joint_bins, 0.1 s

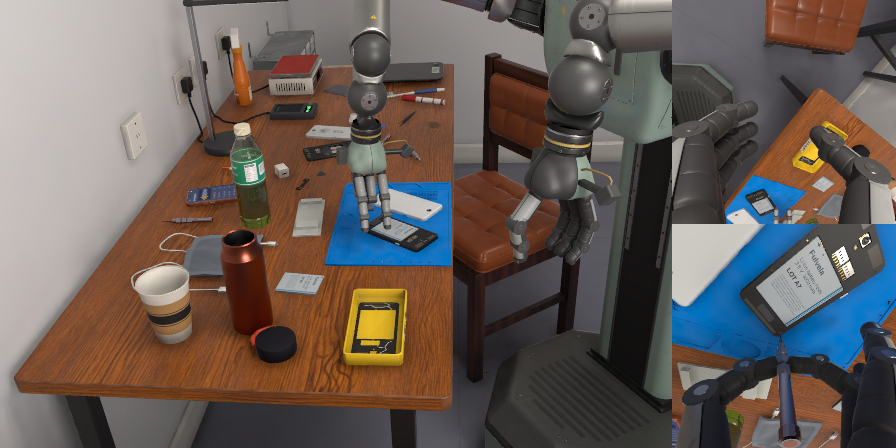R joints 113 38 -125 112 -64 4 81, 509 -210 66, 8 -2 -100, 17 99 0, 5, tips 0 -13 129, 23 81 144, 0 10 131, -23 81 144. L joints 139 55 -126 125 -76 15 -26, 472 291 216, 18 0 -98, 98 -2 18, 52, tips 0 36 145, 23 -34 146, 0 -34 146, -23 -34 146. Torso joints 629. Base. Camera 1056 971 770, -33 -80 -49, -90 42 -8

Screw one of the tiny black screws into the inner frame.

132 129 122 129 136 132 81 0 128 128 128 128 128 128 128 128 128 128 128 128 128 128 128 128 128 128 128 106 128 128 128 128 128 128 128 128 128 128 128 128 128 128 128 128
